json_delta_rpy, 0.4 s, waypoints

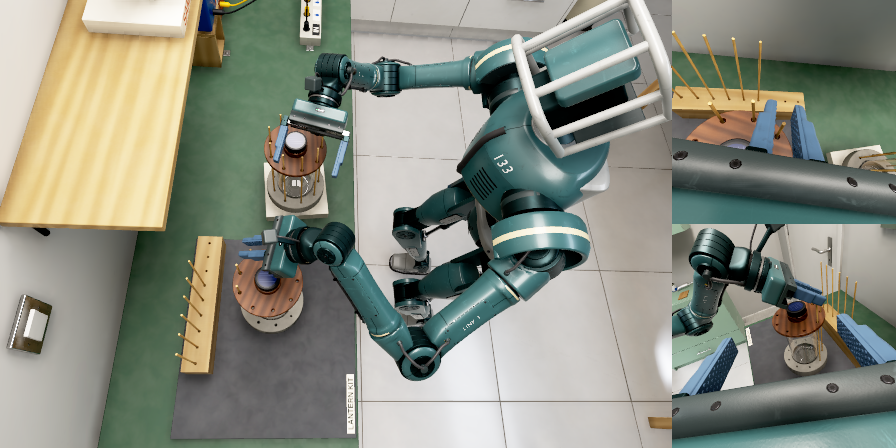R 512 72 1206, 20 94 -28, 98 -21 0, 110. L 616 233 1132, 79 -12 -60, -15 -99 0, 18. Base. Camera 499 523 1972, -6 -39 -92, -100 -4 9

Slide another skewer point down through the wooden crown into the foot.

{"right": {"position": {"x": 0.1, "y": -0.2, "z": 0.0}}, "left": {"position": {"x": 109.8, "y": 30.9, "z": 8.0}, "rotation": {"roll": 0.4, "pitch": -1.3, "yaw": -8.8}}, "base": {"forward": -0.1, "left": 0.0, "turn_left": 0.0}}
